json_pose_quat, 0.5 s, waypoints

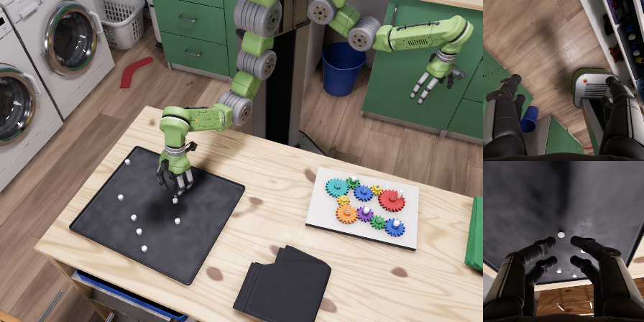R 260 -632 81, 9 -23 -97, 93 37 0, 22, tips 18 -19 146, 18 19 146, -18 19 147, -18 -19 147. L 398 349 97, 0 0 -100, 0 -100 0, 126, tips 18 74 147, 18 -74 147, -18 -74 147, -18 74 147. Base. Camera 1037 -808 1148, -55 30 -78, 52 85 -4
{"right": {"position": [0.260, -0.632, 0.081], "rotation": [0.105, 0.558, 0.820, -0.071], "gripper": 0.022, "thumb": [0.018, -0.019, 0.146], "index": [0.018, 0.019, 0.146], "middle": [-0.018, 0.019, 0.147], "ring": [-0.018, -0.019, 0.147]}, "left": {"position": [0.398, 0.349, 0.097], "rotation": [0.001, -1.000, 0.000, 0.001], "gripper": 0.126, "thumb": [0.018, 0.074, 0.147], "index": [0.018, -0.074, 0.147], "middle": [-0.018, -0.074, 0.147], "ring": [-0.018, 0.074, 0.147]}, "base": [0.000, 0.000, 0.000]}

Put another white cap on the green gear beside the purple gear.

{"right": {"position": [0.255, -0.639, 0.056], "rotation": [0.105, 0.569, 0.812, -0.074], "thumb": [0.018, -0.018, 0.147]}, "left": {"rotation": [0.000, -1.000, 0.000, 0.001]}}
